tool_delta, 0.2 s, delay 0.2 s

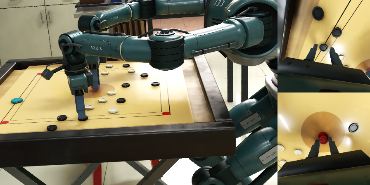R -183 502 1518, 0 100 0, 3 0 100, 30. L -206 500 1264, 0 100 0, -23 0 97, 42. Base. Camera 527, -2 34 94, 100 7 0

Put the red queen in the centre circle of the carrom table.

R507499511500500500499 L500500512500500499491 B500500500
